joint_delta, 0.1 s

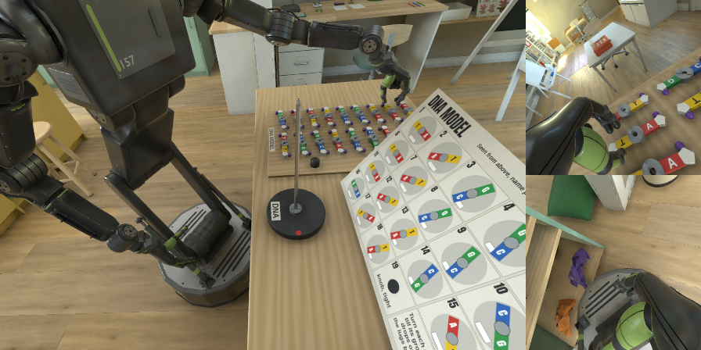R joints -34 17 -16 75 69 -20 39, 121 -143 545, 10 87 -48, 43 -47 -77, 96, tips 15 -12 123, 21 106 124, 4 106 125, -13 107 122, -28 104 102. L joints 39 52 -30 58 45 -51 30, 570 560 850, 5 -7 -100, -84 -54 0, 30, tips 15 -24 124, 24 -69 125, 7 -69 125, -10 -40 66, -21 -39 60. Torso joints 461. Base. Camera 620 -331 1307, -41 57 -71, 85 52 -8

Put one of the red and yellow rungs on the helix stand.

L498495499491499508497500t500500501i500500500m500501500r500500499l500500500 B500500500
